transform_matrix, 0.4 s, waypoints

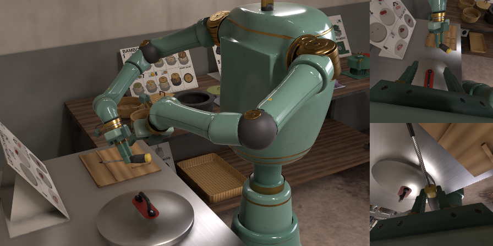R 418 -272 121, -19 46 -87, -65 -72 -24, 26. L 438 -61 290, 10 -71 -70, -99 1 -15, 64. Base. Camera 875 1126 913, -40 -82 -41, -89 46 -3
right matrix: 0.735 -0.650 -0.192 0.418 -0.517 -0.721 0.460 -0.272 -0.438 -0.239 -0.867 0.121; gripper: 0.026
left matrix: -0.111 -0.989 0.101 0.438 -0.703 0.006 -0.711 -0.061 0.702 -0.150 -0.696 0.290; gripper: 0.064
base: 0.000 0.000 0.000

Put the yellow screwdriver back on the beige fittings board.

right matrix: 0.928 -0.203 -0.314 0.402 -0.178 -0.978 0.105 -0.336 -0.328 -0.041 -0.944 0.065; gripper: 0.001
left matrix: -0.110 -0.989 0.101 0.438 -0.703 0.006 -0.711 -0.061 0.702 -0.149 -0.696 0.290; gripper: 0.061
